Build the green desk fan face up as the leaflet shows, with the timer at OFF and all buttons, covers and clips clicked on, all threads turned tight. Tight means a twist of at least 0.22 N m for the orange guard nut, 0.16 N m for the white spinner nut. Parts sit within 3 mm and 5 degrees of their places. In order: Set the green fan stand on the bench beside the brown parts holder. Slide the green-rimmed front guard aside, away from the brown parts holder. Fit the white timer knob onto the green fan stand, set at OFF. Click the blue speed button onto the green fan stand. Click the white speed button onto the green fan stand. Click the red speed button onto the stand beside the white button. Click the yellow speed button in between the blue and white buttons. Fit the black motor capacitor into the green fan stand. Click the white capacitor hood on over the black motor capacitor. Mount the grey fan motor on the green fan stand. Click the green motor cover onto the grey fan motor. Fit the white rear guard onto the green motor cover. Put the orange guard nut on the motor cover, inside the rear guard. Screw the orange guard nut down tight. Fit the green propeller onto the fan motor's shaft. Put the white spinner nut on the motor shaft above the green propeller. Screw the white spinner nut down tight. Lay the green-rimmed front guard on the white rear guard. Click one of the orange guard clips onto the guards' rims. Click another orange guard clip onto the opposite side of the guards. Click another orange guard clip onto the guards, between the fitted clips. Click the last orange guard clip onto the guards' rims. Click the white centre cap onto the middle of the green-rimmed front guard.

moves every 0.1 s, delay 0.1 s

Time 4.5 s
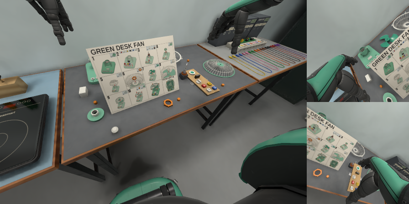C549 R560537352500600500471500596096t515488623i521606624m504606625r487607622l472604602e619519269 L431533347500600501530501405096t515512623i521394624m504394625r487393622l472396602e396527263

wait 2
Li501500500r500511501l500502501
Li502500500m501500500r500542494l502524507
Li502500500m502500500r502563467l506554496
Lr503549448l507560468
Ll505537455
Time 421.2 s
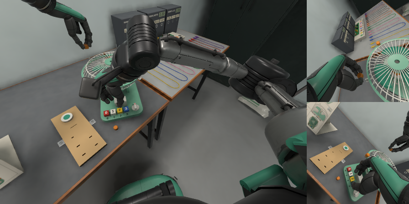C550 R470572305501600500412501547026t515527625i523568625m506567626r490540566l479539559e571546312 L433551364500600500464500407010t515466624i524441626m506441626r490458558l479459553e399520264

R490552495500492501500
R495548497500494501500
R499535499
R500521500
R500509500
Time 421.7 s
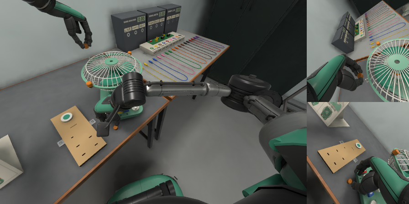C550 R464596301500600500407500536026t515527625i523568625m506567626r490540566l479539559e570558308 L433551364500600500464500407010t515466624i524441626m506442625r490458558l479459553e399520263

hold
R501500500
hold
R501500500
R502504501
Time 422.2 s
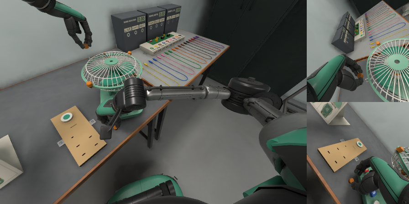C550 R464598301500600500407500536026t515527625i523568625m506567626r490540566l479539559e571559308 L433551364500600500464500407010t515466624i524441626m506442625r490458558l479459553e399520264

R503510502501499499500
R503513502
R501514501
R500515500
R500514500t500504500i500497500m500496500e501503498
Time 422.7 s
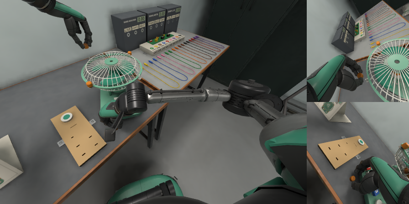C550 R465603302500600500406500535026t515527625i523568625m506567626r490540566l479539559e572561307 L433551364500600500464500407010t515466624i524441626m506442625r490458558l479459553e399520264

R500509499t500507500i500495500m500494500e501501499
R500504500i500495500m500494500e501500499
Rt500506500i500495500m500494500e501500500
Rt500505500i500495500m500494500
Rt500501499i500495500m500499499
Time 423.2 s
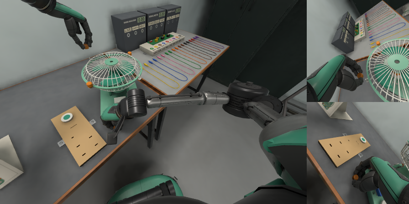C550 R465608302500600501406500535013t515533625i524562626m506561626r490540566l479539559e572562306 L433551364500600500464500407010t515466624i524441626m506442625r490458558l479459553e399520264

Rt500504499i500499500m500498499
Rt500509497i500498499m500496498r500500499l500500499
Rr500500497l500500497
R500495499t500507498
R500491499i499497499r500500497l501500497
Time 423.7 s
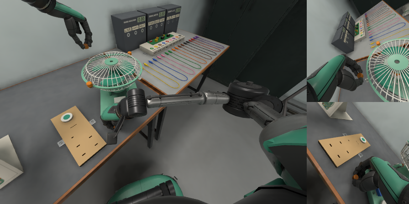C550 R465608302501600500406500535010t515535624i524560626m507559626r490540564l479539557e572561306 L433551364500600500464500407010t515466624i524441626m506442625r490458558l479459553e399520264

R500492500r500500497
Rl500501498
hold
Rr499501499
R500497499500501500500 L500501499
R500482500500506500500 L500509498
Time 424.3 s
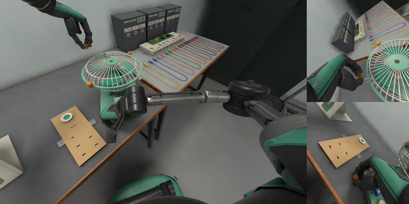C550 R465605302501600500406500535010t515535625i524560626m507559626r490541560l478540554e572561307 L433551364500600500464500407010t515466624i524441626m506442625r490458558l479459553e399520264

R500465500500511500500 L499517497500499500500
R501454500500515500500 L499518498
R501451500500518500500r500501499 L500515499
R501453501500519500500t501507498l500500499e482481511 L500508500
R502456502500519500500t501508498i499496499m499495498
